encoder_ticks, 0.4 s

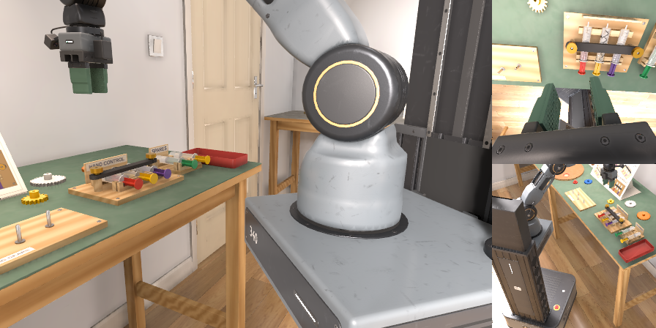R joints 48 36 68 0 75 162, 430 -406 239, 1 -1 -100, -50 -87 0, 41. Torso joints 478. Base. Camera 325 390 259, -28 -93 -24, -96 28 1
2590,2456,2826,2047,2904,3892,41,478,0,0,2048

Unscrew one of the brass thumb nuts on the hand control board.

2591,2456,2826,2048,2904,3891,41,445,0,0,2048
